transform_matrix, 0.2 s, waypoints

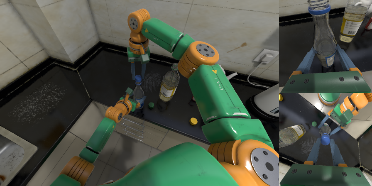R 463 -169 1055, 1 2 -100, 25 97 2, 31. L 462 -169 907, 55 -67 -50, -77 -63 0, 65. Camera 123 -31 1413, 56 -24 -80, -39 -92 0
right matrix: -0.968 0.252 0.006 0.463 0.253 0.967 0.022 -0.169 0.000 0.023 -1.000 1.055; gripper: 0.031
left matrix: 0.319 -0.775 0.546 0.462 -0.391 -0.632 -0.669 -0.169 0.864 0.000 -0.504 0.907; gripper: 0.065

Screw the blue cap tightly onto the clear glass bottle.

right matrix: -0.968 0.252 0.007 0.463 0.252 0.967 0.022 -0.169 -0.001 0.023 -1.000 1.050; gripper: 0.000
left matrix: 0.320 -0.775 0.545 0.462 -0.393 -0.632 -0.668 -0.168 0.862 0.000 -0.507 0.907; gripper: 0.055
